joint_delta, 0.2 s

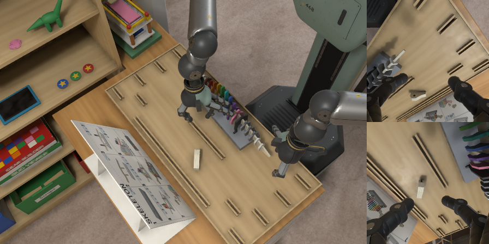R joints 113 11 -115 76 -66 28 5, 618 -31 191, 3 14 -99, -88 47 4, 40, tips 0 -30 145, 23 100 132, 0 28 146, -23 102 129. L joints 122 49 -117 110 -71 16 11, 533 239 202, 11 -13 -98, 76 65 0, 60, tips 0 40 145, 23 -102 129, 0 -38 146, -23 -103 129. Torso joints 683. Base. Camera 971 438 1258, -25 -40 -88, -79 61 -5

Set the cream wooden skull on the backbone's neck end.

R437425480385538477557501t500499500i500504497m500500500r500500500 L500500500500500500500501t500501500i500500500m500500500r500501500 B500500500
